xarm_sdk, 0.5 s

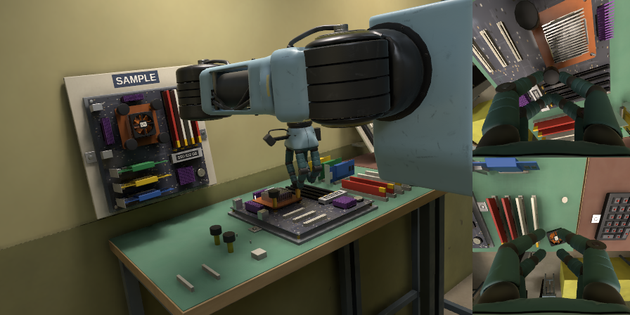R 385 -326 126, 0 0 -100, 0 -100 0, 16, tips 19 -16 131, 19 16 131, -19 16 131, -19 -17 131. L 432 -30 74, 0 -1 -100, 94 -35 0, 17, tips 19 17 130, 19 -17 131, -19 -4 126, -19 6 126. Base. Camera -227 592 350, 82 -54 -22, -57 -82 -11
right.set_servo_cartesian([385.0, -325.9, 125.8, -180.0, 0.0, 0.1])
right.set_gripper_position(123)
right.move_thumb(18.6, -16.0, 131.0)
right.move_index(18.6, 16.3, 130.9)
right.move_middle(-18.6, 16.3, 130.8)
right.move_ring(-18.6, -16.5, 130.7)
left.set_servo_cartesian([432.0, -29.6, 73.8, 179.9, 0.3, 69.6])
left.set_gripper_position(132)
left.move_thumb(18.5, 16.7, 129.9)
left.move_index(18.6, -16.8, 130.8)
left.move_middle(-18.6, -3.8, 126.1)
left.move_ring(-18.6, 5.7, 126.4)
base.move(0.0, 0.0, 0.0)

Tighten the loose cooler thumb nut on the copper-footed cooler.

right.set_servo_cartesian([384.9, -326.0, 125.8, -180.0, 0.0, 0.1])
right.move_thumb(18.4, -16.3, 130.9)
right.move_index(18.6, 17.0, 131.1)
right.move_middle(-18.6, 16.0, 130.8)
right.move_ring(-18.6, -16.0, 130.5)
left.set_servo_cartesian([420.4, -8.7, 74.2, 179.7, 0.1, -10.2])
left.set_gripper_position(20)
left.move_thumb(18.5, -10.3, 115.9)
left.move_index(18.6, 24.2, 102.8)
left.move_middle(-18.6, 23.2, 106.1)
left.move_ring(-18.6, -21.3, 107.4)
base.move(0.0, 0.1, 0.0)
